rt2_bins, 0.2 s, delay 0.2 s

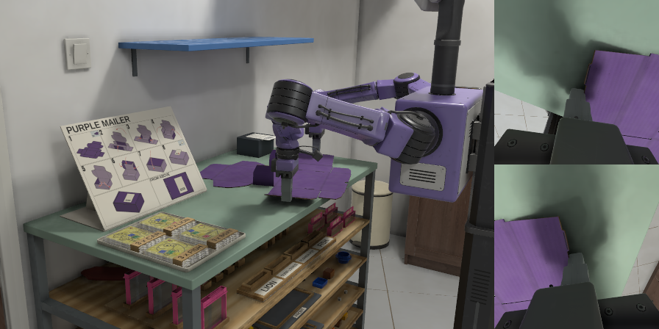R 581 -411 27, 0 0 -100, 26 -97 1, 0. L 439 128 27, 0 1 -100, 25 -97 -1, 0. Base. Camera -224 1462 536, 50 -83 -27, -86 -52 0

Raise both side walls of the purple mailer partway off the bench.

0 123 147 138 128 128 128 255 133 109 138 128 128 128 255 128 128 128
